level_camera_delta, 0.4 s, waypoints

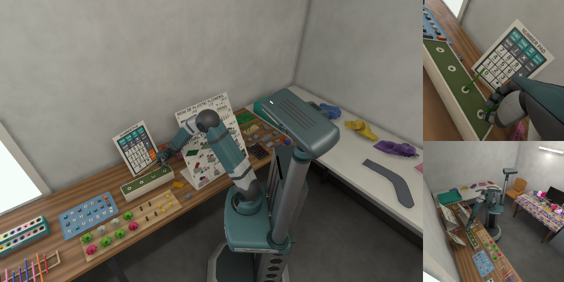R -315 1088 1018, 0 100 0, -78 0 62, 9, tips 15 33 125, 24 57 126, 7 56 126. Base. Camera 1192, -2 66 75, 100 3 0

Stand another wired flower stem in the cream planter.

R505420510500502500517t500493500i500510500m500512500 B500500500
